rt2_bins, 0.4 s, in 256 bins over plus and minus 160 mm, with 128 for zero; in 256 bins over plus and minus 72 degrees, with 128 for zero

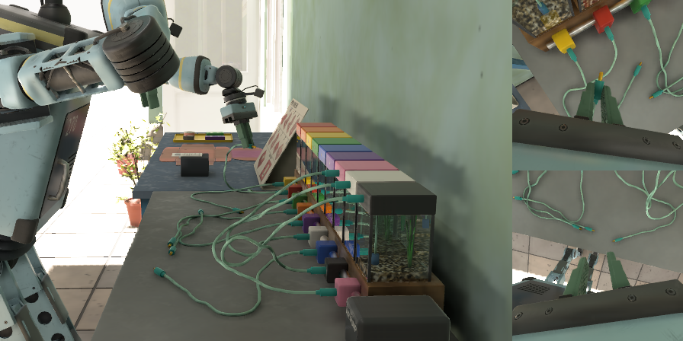R 284 -138 1173, 19 10 -98, 44 -90 -1, 30. L 516 440 998, 27 -24 -93, -67 -74 0, 12. Base. Camera 420 -1527 1294, 6 98 -19, 100 -6 1

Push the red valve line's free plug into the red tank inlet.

0 128 128 128 128 128 128 185 182 129 155 127 128 180 254 128 128 128
